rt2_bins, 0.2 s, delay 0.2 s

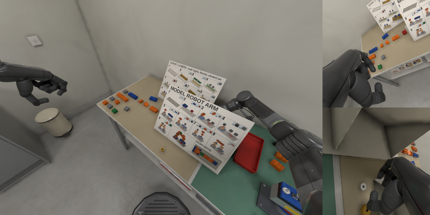R 545 -334 885, 25 4 -97, -16 99 0, 17, tips 17 24 106, 17 70 107, 6 43 74, -10 40 66, -21 39 60. L 369 362 1214, 0 0 -100, -86 51 0, 15, tips 17 -26 107, 17 -68 108, 6 -43 74, -10 -40 66, -22 -39 59. Base. Head 0 45. Camera 74 1 1470, 71 0 -71, 0 -100 0

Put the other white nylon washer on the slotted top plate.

0 128 128 117 128 128 128 210 128 128 128 128 128 128 128 128 128 128 128 128 128 128 128 128 128 128 128 128 128 214 128 128 128 128 128 128 128 128 128 128 128 128 128 128 128 128 128 128 128 128
